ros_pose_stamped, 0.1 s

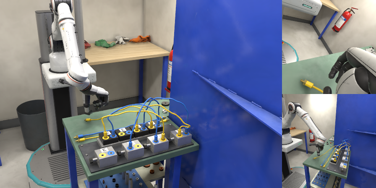R 515 64 73, -2 1 -100, -58 81 2, 12, tips 24 43 155, 24 91 157, 9 62 105, -14 57 93, -30 55 84. Base. Camera 1834 -302 787, -82 40 -41, 43 90 2
pose: {position: {x: 0.5152, y: 0.0645, z: 0.0726}, orientation: {x: 0.307, y: -0.952, z: -0.010, w: 0.008}}
gripper: {position: 0.0122}
thumb: {thumb_x: 0.0242, thumb_y: 0.0431, thumb_z: 0.1545}
index: {index_x: 0.0244, index_y: 0.0914, index_z: 0.1570}
middle: {middle_x: 0.0090, middle_y: 0.0620, middle_z: 0.1051}
ring: {ring_x: -0.0139, ring_y: 0.0570, ring_z: 0.0935}
little: {little_x: -0.0302, little_y: 0.0551, little_z: 0.0844}
base: {forward: 0.0000, left: 0.0000, turn_left: 0.000}

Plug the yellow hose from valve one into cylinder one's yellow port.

pose: {position: {x: 0.5125, y: 0.0592, z: 0.0566}, orientation: {x: 0.309, y: -0.951, z: -0.003, w: 0.011}}
gripper: {position: 0.0121}
thumb: {thumb_x: 0.0242, thumb_y: 0.0431, thumb_z: 0.1546}
index: {index_x: 0.0241, index_y: 0.0913, index_z: 0.1567}
middle: {middle_x: 0.0088, middle_y: 0.0618, middle_z: 0.1044}
ring: {ring_x: -0.0140, ring_y: 0.0569, ring_z: 0.0933}
little: {little_x: -0.0299, little_y: 0.0552, little_z: 0.0842}
base: {forward: 0.0001, left: -0.0001, turn_left: 0.000}
